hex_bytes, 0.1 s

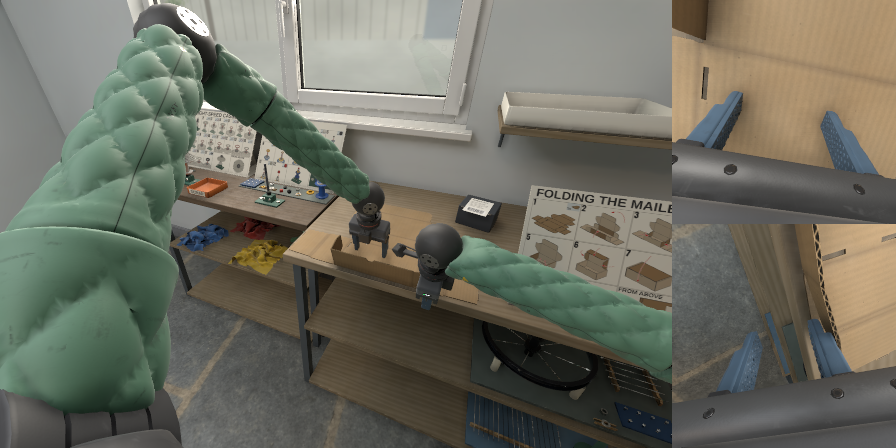R 229 532 532, 15 94 31, 41 -34 85, 47. L 106 549 743, 11 97 23, 90 0 -44, 79. Base. Camera 1325, 0 52 85, 100 0 0

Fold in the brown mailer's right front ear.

84B895808800800800916802800805800800800474800800800
